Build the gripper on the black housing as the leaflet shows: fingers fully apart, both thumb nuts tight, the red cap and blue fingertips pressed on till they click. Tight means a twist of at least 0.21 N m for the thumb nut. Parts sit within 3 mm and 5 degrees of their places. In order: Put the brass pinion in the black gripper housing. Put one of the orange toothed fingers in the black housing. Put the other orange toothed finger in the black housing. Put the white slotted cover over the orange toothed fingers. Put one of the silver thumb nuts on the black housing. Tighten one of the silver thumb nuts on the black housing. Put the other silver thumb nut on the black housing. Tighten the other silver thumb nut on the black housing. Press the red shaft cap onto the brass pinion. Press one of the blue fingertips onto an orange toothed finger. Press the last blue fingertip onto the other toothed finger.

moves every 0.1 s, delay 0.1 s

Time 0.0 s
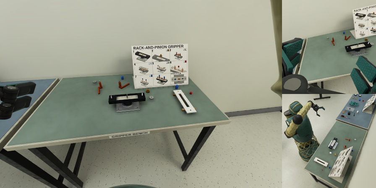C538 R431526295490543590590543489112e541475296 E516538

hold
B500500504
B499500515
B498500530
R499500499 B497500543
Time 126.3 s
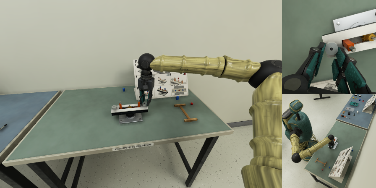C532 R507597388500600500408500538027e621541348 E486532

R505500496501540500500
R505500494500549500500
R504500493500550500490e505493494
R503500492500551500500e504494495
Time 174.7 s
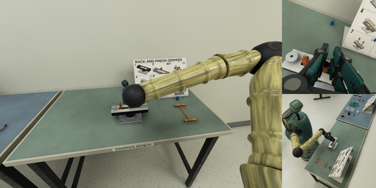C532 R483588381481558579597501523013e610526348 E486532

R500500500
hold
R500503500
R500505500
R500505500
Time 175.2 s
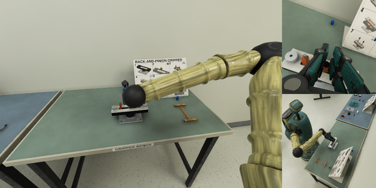C532 R483590381481558579597501523013e610526349 E486532

R500505500
R500505499
R500505499
R499505500
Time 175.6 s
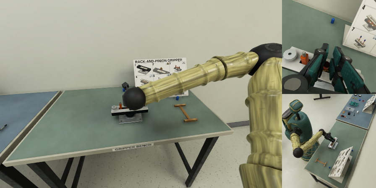C532 R483592381481558579597501523013e609527349 E486532

R499505500
R500506500
R500505499
R500507499
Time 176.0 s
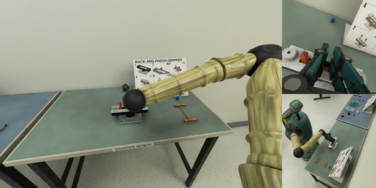C532 R483593382481558579597501523013e609528350 E486532

hold
R499500500500500500500
hold
hold
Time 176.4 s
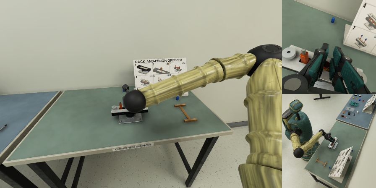C532 R483593381481558579597501523013e609528350 E486532

hold
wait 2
R500500500499500499500
R500500500499500499516
hold
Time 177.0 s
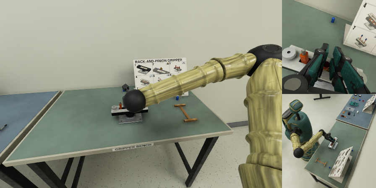C532 R483593382481558579597500523013e609528350 E486532

hold
hold
R499499499
R499494499
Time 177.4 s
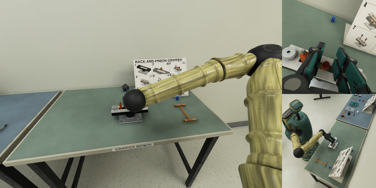C532 R483593381481558579597500523029e609528350 E486532

R499487501
R498478506500500500503
R496473513501499500508
R492483527
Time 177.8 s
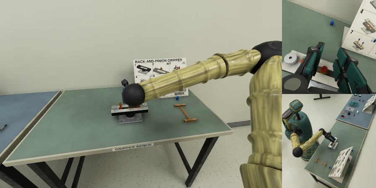C532 R482585384481558579597500524037e610524347 E486532

R488498541501499500506
R486509548501498501500
R486512548502498501506
R487511547502498500500
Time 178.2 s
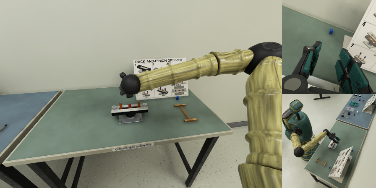C532 R477587404479557580597500526050e606527351 E486532

R486512547502498500506e488517514
R486512547502498501500e489516513
R487513547502498501500e486514512
R487512548502498501500
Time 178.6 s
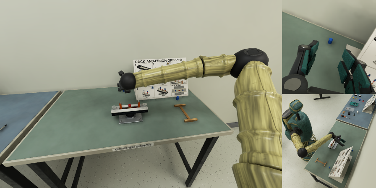C532 R471592425477555580596500528056e599533357 E486532

R486513547502498501500
R486512546502498500500
R487511544502498500500
R489510537502498501500
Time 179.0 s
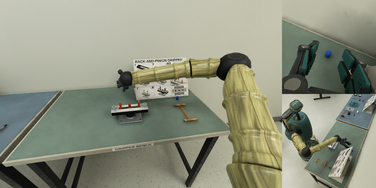C532 R465597446475554581595499530056e591538362 E486532

R492509528
R495509516501499500500
R497508507501499500500
R499505502
